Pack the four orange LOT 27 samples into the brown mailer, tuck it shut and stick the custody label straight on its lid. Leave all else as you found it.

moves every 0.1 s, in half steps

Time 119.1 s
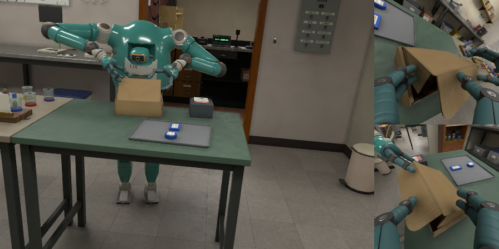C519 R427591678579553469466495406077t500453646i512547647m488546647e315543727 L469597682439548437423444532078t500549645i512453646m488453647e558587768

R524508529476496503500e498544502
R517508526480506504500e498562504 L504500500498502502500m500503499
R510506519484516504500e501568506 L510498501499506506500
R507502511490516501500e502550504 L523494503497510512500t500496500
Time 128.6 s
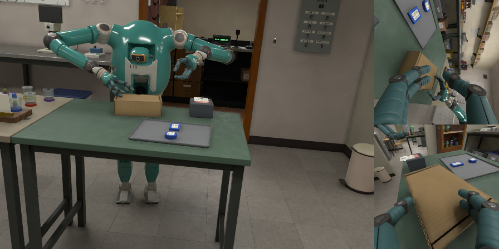C519 R429609675583544466462502408090t500445645i512550647m488554646e318557726 L496581680439542433465410475022t500520646i512481647m488481647e571568782

L492496503503500510500
L489492507506500515500
L485486510507500523500e501504506
L479480511510498531500e501504508
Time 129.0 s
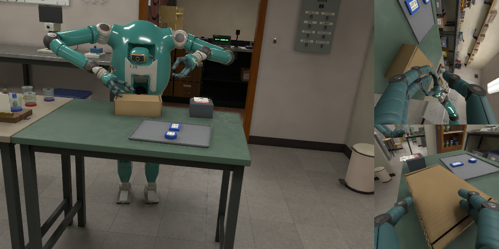C519 R429609675583544466462502408090t500445645i512550647m488553646e318557726 L493579681434537434476407472022t500520646i512481647m488481647e571569782

L477474511513498537500e499508508
Rm500495501 L479468513513498543500e497512510
L483466512516498548500e497516512
L485460512518496552500e498518514
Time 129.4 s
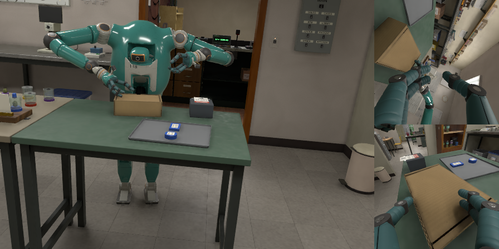C519 R429609675583544466462502408090t500445645i512550647m488553646e318557726 L488571685425520436510409460022t500520646i512481647m488481647e570571785

L491454509521494558500e498518516
L501452506524492564500e496520519
L512452503526490565500e496522521
L522452497529488569500e494522521
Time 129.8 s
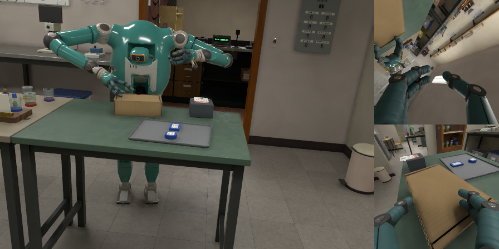C519 R429609675583544466462502408090t500445645i512550647m488553646e318557726 L489560686426496433551432447022t500520646i512481647m488481647e570575788

L532460494533486573500e495522523
Rm500495501 L543466489535486572500e495522525
L553480486537484572500e493522525
L559490485541484574500
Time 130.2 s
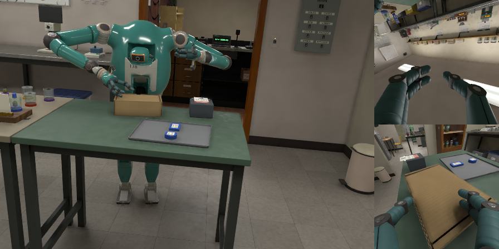C519 R429609675583544466462502408090t500445645i512550647m488553646e318557726 L498553684439480423579477443022t500520646i512481647m488481647e569579793

L563506484543482573500
L565520484545482571500
L565534488545482569500e493518529
L562546492546482567500e491522529
